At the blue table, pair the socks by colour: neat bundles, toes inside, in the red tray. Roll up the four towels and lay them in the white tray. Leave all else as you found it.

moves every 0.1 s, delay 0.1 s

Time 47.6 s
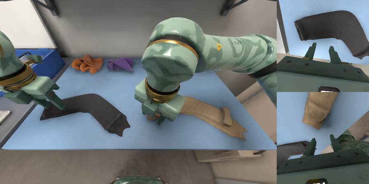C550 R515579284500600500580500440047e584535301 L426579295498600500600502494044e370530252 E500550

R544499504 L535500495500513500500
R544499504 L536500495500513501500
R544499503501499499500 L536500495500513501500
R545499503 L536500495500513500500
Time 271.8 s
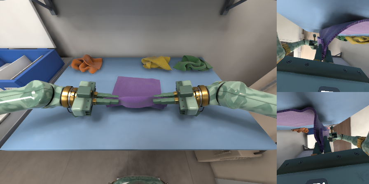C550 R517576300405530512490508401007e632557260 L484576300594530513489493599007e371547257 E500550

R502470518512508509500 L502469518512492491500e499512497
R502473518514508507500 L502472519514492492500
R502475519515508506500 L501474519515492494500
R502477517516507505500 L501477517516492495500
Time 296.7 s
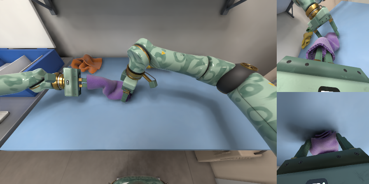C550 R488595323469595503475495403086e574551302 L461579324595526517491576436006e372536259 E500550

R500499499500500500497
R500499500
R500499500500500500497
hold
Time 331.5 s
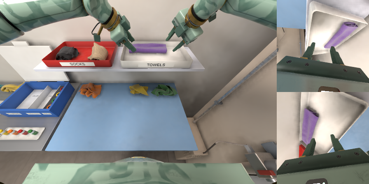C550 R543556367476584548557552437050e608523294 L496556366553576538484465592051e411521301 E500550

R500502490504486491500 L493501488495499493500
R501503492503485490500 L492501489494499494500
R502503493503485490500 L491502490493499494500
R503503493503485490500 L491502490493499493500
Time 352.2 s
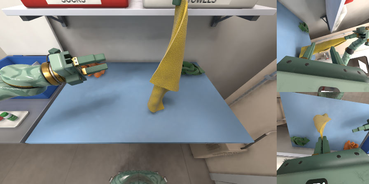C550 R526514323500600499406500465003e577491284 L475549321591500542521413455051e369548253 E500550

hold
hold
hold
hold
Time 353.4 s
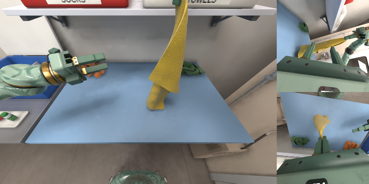C550 R526514323500600499406500465003e578491284 L475549322591500542520412456051e369548253 E500550

L498494506488497493500
L497494508485496491500
L497495510482495489500
L497497511480495488500
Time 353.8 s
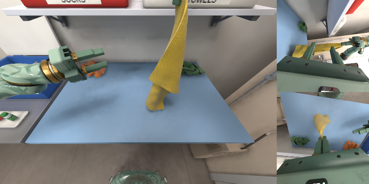C550 R526514323500600499406500465003e577491284 L474547324589498546514406469051e369548254 E500550

L497498512477495488500
L497501511475495487500
L497503510473495487500e501499502
L498507508471495488500e501500503
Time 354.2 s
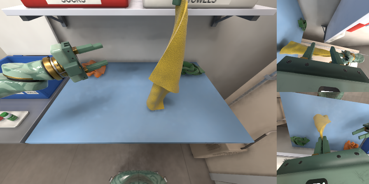C550 R526514323500600499406500465003e577491284 L472547330584499554495400505051e369548255 E500550

L499509506469496488500e502500504
L501511502468498488500e501499503
L503511499469499489500e501500503
L505511495470500489500e502501504
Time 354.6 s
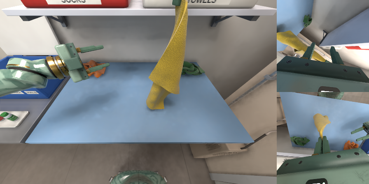C550 R526514323500600499406500465003e578491284 L472551332582509557477414546051e370548257 E500550

L506510492472501490500e501500503
L507508490473502491500e501499503
L508506488475503492500
L508505487478503493500
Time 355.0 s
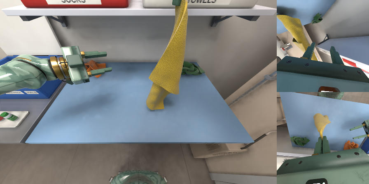C550 R526514323500600499406500465003e578491284 L474555329584519550467445576051e371548258 E500550

L507503488482503494500
L506501489485503495500
L505500491488503496500
L504499493492502497500
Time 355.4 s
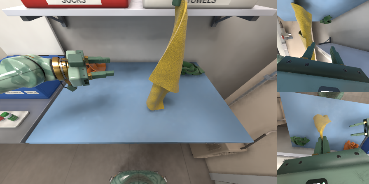C550 R526514323500600499406500465003e578491284 L477557325588524541466472590051e371548259 E500550

L502499496496501498500
hold
hold
hold
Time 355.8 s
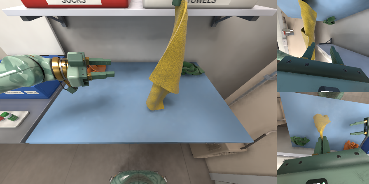C550 R526514323500600499406500465003e578491285 L478557323590524537467480592051e371548260 E500550

L511502498498506499496
L522503497495512498493
L526504497494514498500
L526503496494514497496
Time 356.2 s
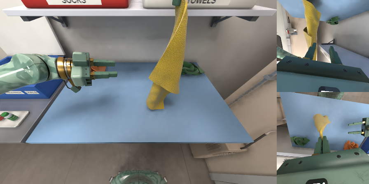C550 R526514323500600499406500465003e578491285 L483558322593524529475484595044e374551264 E500550

L525502495495515497500e520513526
L526503495495515497497
L528503494495516498500
L530503493495517498497
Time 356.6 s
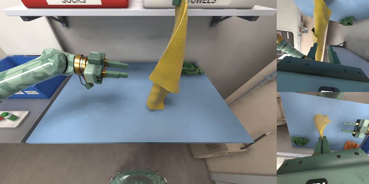C550 R526514323500600499406500465003e578491285 L494560321598521506496492600037e382557276 E500550

L531503492495518498500e536522527
L529503491496517498500e539527523
L524503493497510499500e531522515
L520502495e518511508
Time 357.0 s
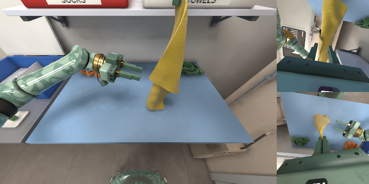C550 R526514323500600499406500465003e578491284 L506561318596518479521499598034e397566287 E500550

L517502495500500500500
L517502495
L517503495
L516503495
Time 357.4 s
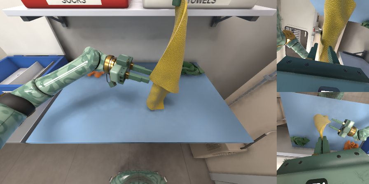C550 R526514323500600499406500465003e578491285 L514562316596517476524500597034e404569290 E500550

L509501497
hold
hold
hold
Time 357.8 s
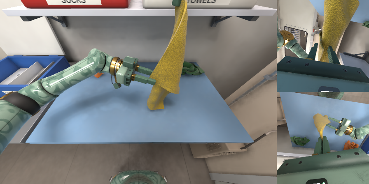C550 R526514323500600499406500465003e577491285 L518563315596517476524500597034e406570291 E500550

hold
hold
hold
hold
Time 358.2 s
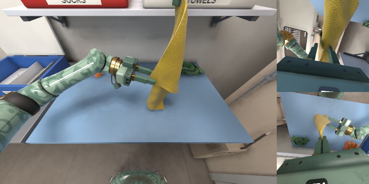C550 R526514323500600499406500465003e578491285 L518563315596517476524500597034e406570291 E500550

hold
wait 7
L500500499500500500466
hold
hold
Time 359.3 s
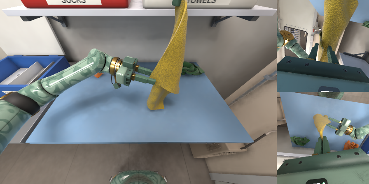C550 R526514323500600499406500465003e578491285 L518563315596517476524500597014e406570291 E500550

hold
hold
hold
hold
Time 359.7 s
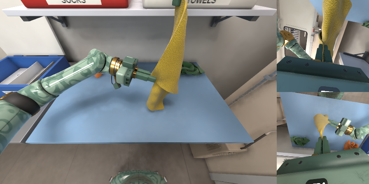C550 R526514323500600499406500465003e578491285 L518563315596517476524500597005e406570291 E500550

hold
hold
hold
hold
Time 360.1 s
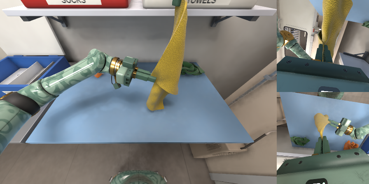C550 R526514323500600499406500465003e578491285 L518563315596517476524500597005e406570291 E500550

hold
hold
hold
hold
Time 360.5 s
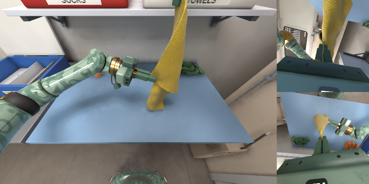C550 R526514323500600499406500465003e578491285 L518563315596517476524500597005e406570291 E500550

hold
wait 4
R500499499501501501500 L499499499
R502499497502506501500 L494496498502499503500
R504498495503511502500 L487493496504498506500
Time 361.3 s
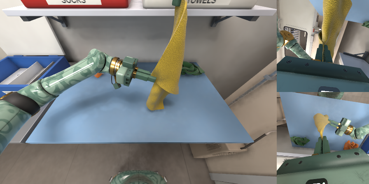C550 R526514323500600500406500466003e578491285 L518563315596517476524500597005e406570291 E500550

R504497494503514502500 L483491494506497507500
R504497494503515502500 L483491494506498507500
R505498494503515502500 L483491495505498507500
R505498494503514502500 L484491495505498507500
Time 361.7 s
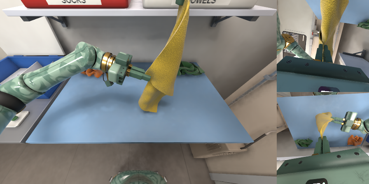C550 R528513321498600505401498484003e582492285 L512560313594528482520495598005e399562290 E500550

R504498494502514502500 L484490495505498507500
R503499494502514503500e510502497 L484490495505498507500
R503500494503514503500 L484489496506498507500
R504500494503515503500 L485489495506498507500
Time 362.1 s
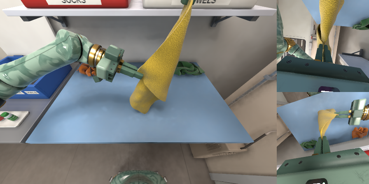C550 R529513319496599509400495504003e587494284 L505556312592538487518490598005e393554287 E500550

R504500493502515503500 L485488495505498507500
R504500494502514504500 L484489495505498507500
R503501494502514504500 L485488496505498507500
R502502493502514504500 L486487496505498507500
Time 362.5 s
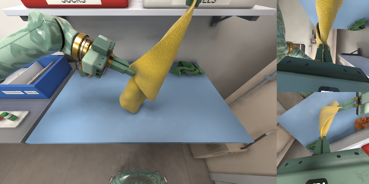C550 R531513317493599515404490525003e591496284 L498551310587548494516484597005e388546284 E500550

R501503493502514504500 L486486496505498507500
R502503494502514504500 L486486496505499508500
R502502494502514504500 L486487496505499508500
R502502493502514504500 L486487496505498507500
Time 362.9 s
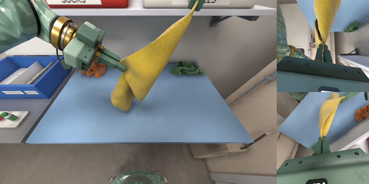C550 R532514314491598520412483544003e595499285 L492546309582558500515479597005e385538281 E500550

R501503493502514505500 L487486495505498507500
R500504493502514505500 L488485496505499508500
R500505493502514505500 L489484496505499508500
R499504493501514505500 L489484496505499508500
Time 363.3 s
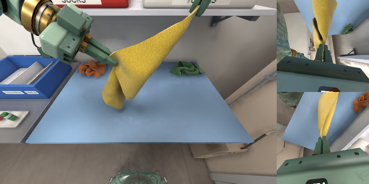C550 R532516312489596525424476561003e597502285 L486540307575566506515474595005e384531278 E500550

R499504493501513506500e504505501 L488485496505499508500
R499504493502513506500e506504499 L488485497504499508500
R499505493502514506500e504507502 L490484496504498508500e499476490
R498506492501514506500 L491483496505499508500e500471487
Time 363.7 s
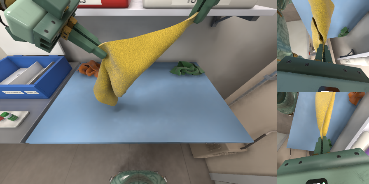C550 R532518309487594530440468574003e599505286 L481534306567573512517469594005e384524276 E500550

R497506492501513506500 L491483497505499508500e501471486
R496506493501513506500 L491483497504499508500e503474488
R497506493501513507500 L491483497504499508500e504476488
R497506493501513506500e501505502 L491484496504499508500e504478488
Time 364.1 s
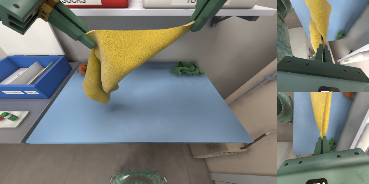C550 R531521306485593534457463582003e599509288 L478528305559579518518466592005e385512271 E500550

R498503495500508504500 L495490497503499505500e502486492
L498495498
hold
hold
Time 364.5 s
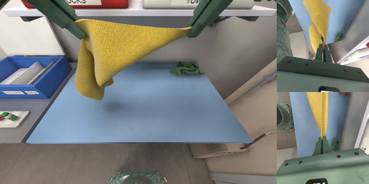C550 R530523305484591537472459587003e600510289 L475523304552583522520463591005e386506268 E500550

hold
R501499499
hold
hold
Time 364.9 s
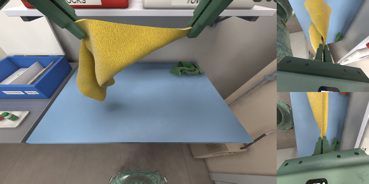C550 R530523305484591537472460587003e600510289 L475523304552583522520463591005e386506268 E500550

hold
hold
hold
hold
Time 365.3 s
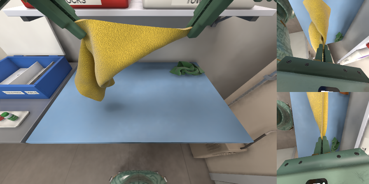C550 R530523305484591537471460587003e600510289 L475523304552583522520463591005e386506268 E500550

hold
hold
hold
hold
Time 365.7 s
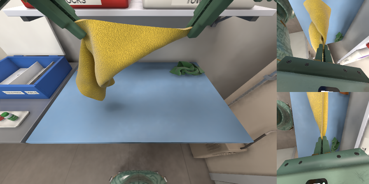C550 R530523305484591537471460587003e600510289 L475523304552583522520463591005e386506268 E500550

hold
hold
hold
hold
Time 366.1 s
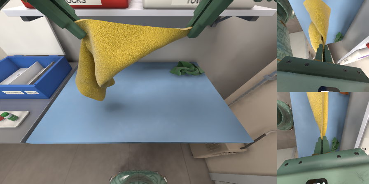C550 R530523305484591537471460587003e600510289 L475523304552583522520463591005e386506268 E500550

L500500499501500500509
hold
L500499500500500500509
L499499500
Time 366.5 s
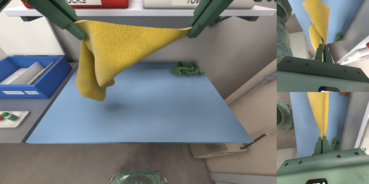C550 R530523305484591537471460587003e600510289 L475523304552583523520463591006e385507268 E500550

L498500499500500500509
L497500499
L497499499
L497499499
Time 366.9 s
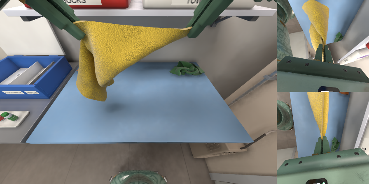C550 R530523305484591537471460587003e600510289 L474523304552583522520463591006e385507267 E500550

hold
hold
L499499500
hold
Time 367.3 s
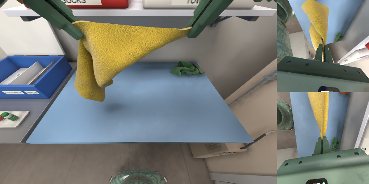C550 R530523305484591537471460587003e600510289 L474523304552583522520463591006e385507267 E500550

hold
hold
hold
hold
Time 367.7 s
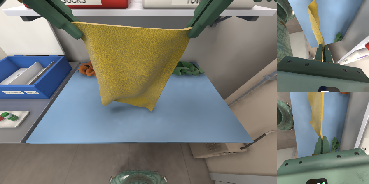C550 R530523305484591537471460587003e600510289 L473523304552583522520463591005e385507267 E500550

hold
hold
hold
hold
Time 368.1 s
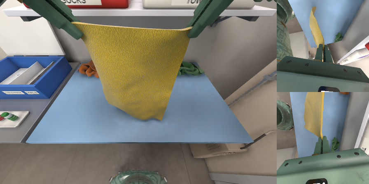C550 R530523305484591537471460587003e600510289 L473523304552583522520463591005e385507267 E500550

hold
R500500499501501500500
hold
R500499499500500500500
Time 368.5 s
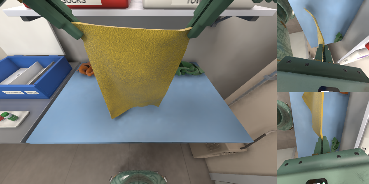C550 R530523305484591538472459587003e600510289 L473523304552583522520463591005e385507267 E500550

hold
hold
R500500500
hold
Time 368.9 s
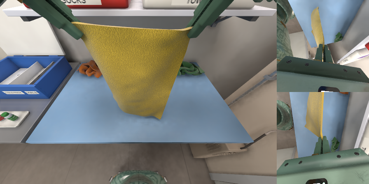C550 R530523304484591538472459587003e600510289 L473523304552583522520463591005e385507267 E500550

hold
hold
hold
hold
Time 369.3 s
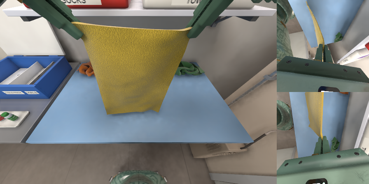C550 R530523305484591538472459587003e600510289 L473523304552583522520463591005e385507267 E500550

hold
hold
hold
hold
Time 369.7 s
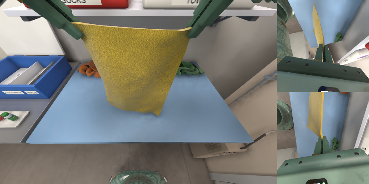C550 R530523305484591538472459587003e600510289 L473523304552583522520463591005e385507267 E500550

hold
hold
hold
hold
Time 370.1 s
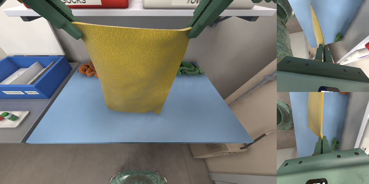C550 R530523305484591538472459587003e600510289 L473523304552583522520463591005e385507267 E500550

hold
hold
hold
hold
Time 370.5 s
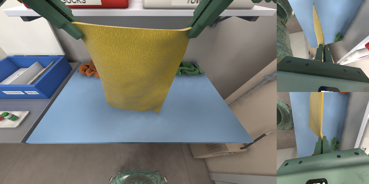C550 R530523305484591538472459587003e600510289 L473523304552583522520463591005e385507267 E500550

hold
hold
hold
hold
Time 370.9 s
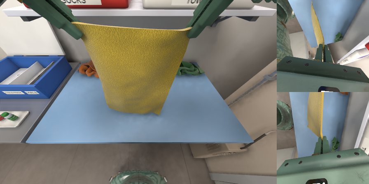C550 R530523305484591538472459587003e600510289 L473523304552583522520463591005e385507267 E500550

hold
hold
hold
hold
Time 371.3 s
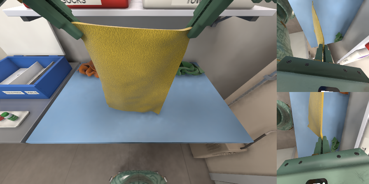C550 R530523305484591538472459587003e600510289 L473523304552583522520463591005e385507267 E500550

hold
hold
hold
hold
